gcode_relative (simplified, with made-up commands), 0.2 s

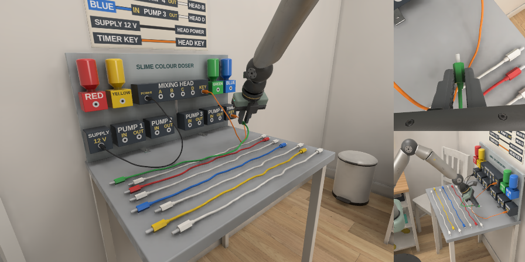R 631 -183 97, 48 -28 -83, -49 -87 1, 13. Camera 127 422 287, 76 -58 -28, -61 -79 -4

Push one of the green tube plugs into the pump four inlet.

G91 G1 X27.7 Y1.5 Z-5.1 A0.8 B1.1 C7.7 S0.2
